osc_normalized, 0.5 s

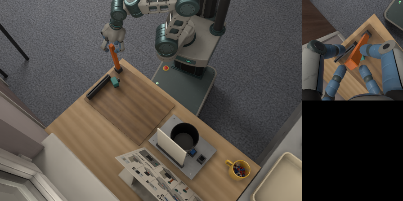R 351 -260 252, 15 -25 -96, 26 94 -20, 46, tips 0 -32 157, 33 0 157, 0 33 158, -32 0 158. Base. Camera 967 345 1405, -34 -23 -91, -46 89 -5

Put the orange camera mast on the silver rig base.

[0.001, 0.001, -0.057, 0.000, 0.000, 0.000, 0.43, 0.000, 0.000, 0.000, 0.000, 0.000, 0.000, 0.000, 0.000, 0.000, 0.000, 0.000, 0.000, 0.000, 0.000, 0.000]
